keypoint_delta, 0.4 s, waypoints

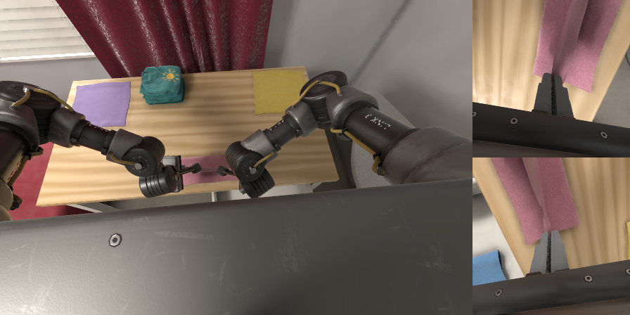R 20 696 263, -16 86 49, 0 -50 87, 2. L -195 697 264, 3 86 50, 6 50 -86, 3. Base. Camera 1616, 0 91 40, 100 0 0

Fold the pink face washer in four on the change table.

R501522486501503496501508489 L501523488500501495501507488 B500500500
